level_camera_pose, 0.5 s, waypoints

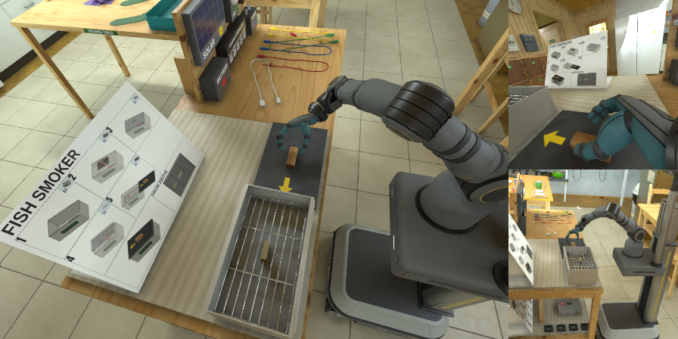R 75 582 487, -21 58 -78, -97 1 26, 44, tips 12 11 105, 20 68 105, 6 68 106. Base. Camera 655, -5 81 58, 100 6 0
R519646372479558422403501526044t500500500i500500500m500500500 B500500500

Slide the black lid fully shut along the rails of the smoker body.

R519653372479558422403501526044 B499501500
